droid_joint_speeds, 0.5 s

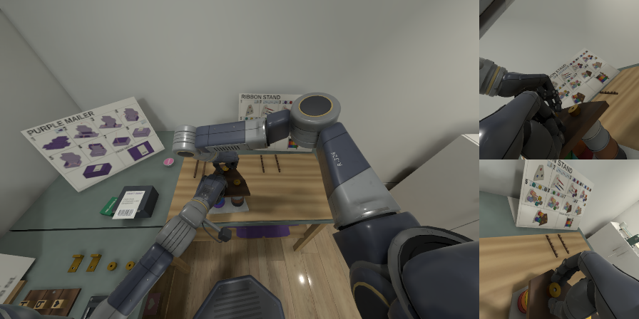R joints -3 97 -106 73 75 -104 134, 508 -19 166, 1 -1 -100, 50 -87 1, 25, tips 13 27 124, 25 65 125, 7 68 126, -10 43 56, -22 42 51. L joints 78 21 -120 124 -11 -44 29, 429 -7 154, 51 -30 -81, -70 40 -59, 0, tips 21 -44 80, 17 -51 125, 6 -44 75, -10 -40 66, -23 -38 59. Torso joints 579. Base. Camera 109 -12 640, 67 -10 -73, -15 -99 0

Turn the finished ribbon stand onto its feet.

[0.23, 0.24, 0.09, 0.38, -0.08, 0.24, -0.53, 0.62, 0.001, -0.004, 0.001, -0.002, 0.006, 0.001, 0.000, 0.004, -0.001, 0.002, -0.007, 0.015, 0.001, -0.005, 0.011, -0.01, 0.00, 0.01, 0.00, 0.01, -0.01, -0.01, 1.00, 0.000, 0.000, 0.000, 0.000, 0.000, 0.000, 0.000, 0.000, 0.000, 0.000, 0.000, 0.000, 0.000, 0.000, 0.000, -0.002, 0.000, 0.000, 0.000]
